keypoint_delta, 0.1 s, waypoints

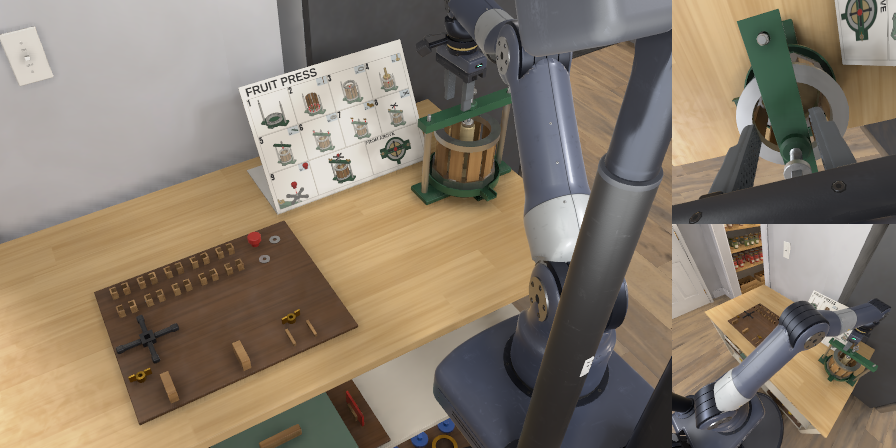R 231 795 1235, 1 100 0, -50 1 87, 46. Base. Camera 1041, -3 68 73, 100 4 0

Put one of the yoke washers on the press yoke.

R421503459507499499498502493 B500500500
